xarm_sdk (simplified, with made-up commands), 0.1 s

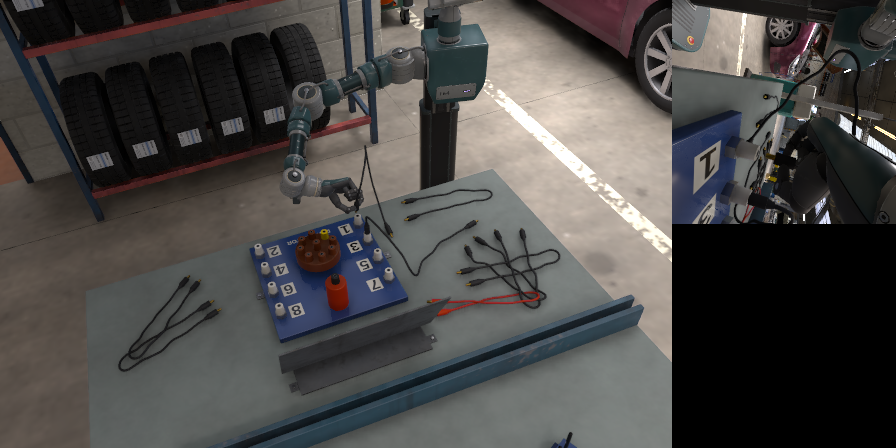R 516 -353 80, 58 66 -49, -72 69 7, 4, tips 16 34 106, 18 60 107, 6 45 62, -10 43 56, -22 42 51. Base. Camera 1876 -368 1283, -73 -3 -68, 4 100 -9
arm.set_servo_cartesian([516.2, -352.8, 80.0, 171.7, 60.5, -140.8])
arm.set_gripper_position(31)
arm.move_thumb(15.9, 33.9, 106.2)
arm.move_index(18.2, 59.6, 107.4)
arm.move_middle(6.3, 45.3, 62.1)
arm.move_ring(-10.1, 43.4, 55.7)
arm.move_little(-22.0, 41.9, 50.9)
base.move(0.0, 0.0, 0.0)

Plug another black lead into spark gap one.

arm.set_servo_cartesian([516.2, -352.9, 80.3, 171.6, 60.5, -140.9])
arm.set_gripper_position(0)
arm.move_thumb(18.2, 42.4, 102.8)
arm.move_index(19.6, 51.6, 103.3)
arm.move_middle(6.3, 45.3, 62.0)
arm.move_ring(-10.2, 43.7, 55.5)
arm.move_little(-21.5, 41.5, 51.3)
base.move(-0.1, -0.1, 0.0)
